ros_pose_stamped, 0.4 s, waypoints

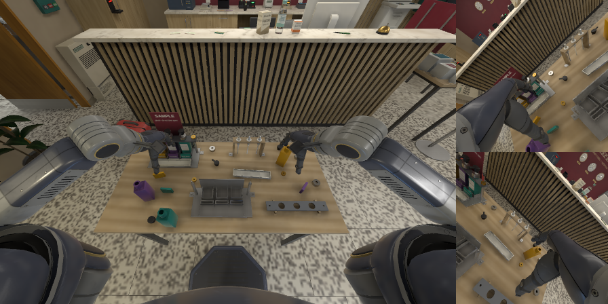R 421 -218 300, 0 0 -100, 98 17 0, 96, tips 15 -12 123, 24 105 124, 6 106 125, -10 40 66, -22 39 60. L 420 222 300, 0 0 -100, -99 17 0, 96, tips 15 12 123, 24 -105 124, 6 -106 125, -10 -40 66, -22 -39 60. Base. Head 0 52. Camera 108 0 726, 61 0 -79, 0 -100 0
right_pose: {position: {x: 0.4213, y: -0.2180, z: 0.2999}, orientation: {x: -0.642, y: -0.766, z: -0.002, w: 0.001}}
right_gripper: {position: 0.0960}
right_thumb: {thumb_x: 0.0151, thumb_y: -0.0123, thumb_z: 0.1230}
right_index: {index_x: 0.0239, index_y: 0.1054, index_z: 0.1244}
right_middle: {middle_x: 0.0059, middle_y: 0.1063, middle_z: 0.1253}
right_ring: {ring_x: -0.0097, ring_y: 0.0399, ring_z: 0.0661}
right_little: {little_x: -0.0215, little_y: 0.0395, little_z: 0.0595}
left_pose: {position: {x: 0.4202, y: 0.2219, z: 0.3005}, orientation: {x: 0.645, y: -0.764, z: -0.001, w: 0.001}}
left_gripper: {position: 0.0960}
left_thumb: {thumb_x: 0.0151, thumb_y: 0.0123, thumb_z: 0.1230}
left_index: {index_x: 0.0239, index_y: -0.1054, index_z: 0.1243}
left_middle: {middle_x: 0.0060, middle_y: -0.1062, middle_z: 0.1253}
left_ring: {ring_x: -0.0099, ring_y: -0.0403, ring_z: 0.0664}
left_little: {little_x: -0.0215, little_y: -0.0393, little_z: 0.0598}
base: {forward: 0.0000, left: 0.0000, turn_left: 0.000}
head: {pan: 0.001, tilt: 0.907}

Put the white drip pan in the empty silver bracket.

right_pose: {position: {x: 0.4365, y: -0.2031, z: 0.2850}, orientation: {x: -0.639, y: -0.769, z: -0.003, w: -0.003}}
right_gripper: {position: 0.0783}
right_thumb: {thumb_x: 0.0151, thumb_y: 0.0004, thumb_z: 0.1242}
right_index: {index_x: 0.0239, index_y: 0.0897, index_z: 0.1251}
right_middle: {middle_x: 0.0059, middle_y: 0.0935, middle_z: 0.1253}
right_ring: {ring_x: -0.0097, ring_y: 0.0399, ring_z: 0.0659}
right_little: {little_x: -0.0214, little_y: 0.0395, little_z: 0.0595}
left_pose: {position: {x: 0.4192, y: 0.2387, z: 0.2795}, orientation: {x: 0.645, y: -0.764, z: -0.001, w: 0.001}}
left_gripper: {position: 0.0783}
left_thumb: {thumb_x: 0.0151, thumb_y: -0.0004, thumb_z: 0.1242}
left_index: {index_x: 0.0239, index_y: -0.0897, index_z: 0.1251}
left_middle: {middle_x: 0.0060, middle_y: -0.0935, middle_z: 0.1253}
left_ring: {ring_x: -0.0100, ring_y: -0.0403, ring_z: 0.0662}
left_little: {little_x: -0.0214, little_y: -0.0393, little_z: 0.0598}
base: {forward: 0.0007, left: -0.0004, turn_left: -0.001}
